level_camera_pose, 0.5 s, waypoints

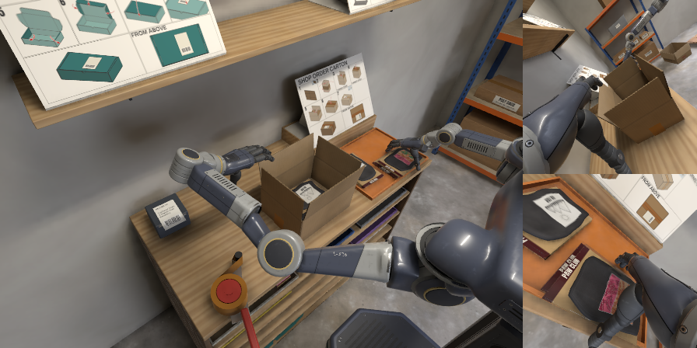R 615 899 997, 0 100 1, -61 -1 79, 96, tips 15 -29 113, 21 123 113, 4 123 115, -13 124 111, -28 118 91. L -28 649 636, 29 93 23, -72 37 -58, 96, tips 15 36 106, 21 -129 107, 4 -130 108, -12 -131 104, -31 -125 83. Base. Camera 932, 0 70 71, 100 0 0
R654725499500600501439499579096t500500500i500500500m500500500r500500500l500500500 L493662409529593523428537442096t500500500i500500500m500500500r500500500l500500500 B500500500

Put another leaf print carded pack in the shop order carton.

R653725500499600502439498579096t500502501i500498502m500498501r500497502l500498502 Lr499499500
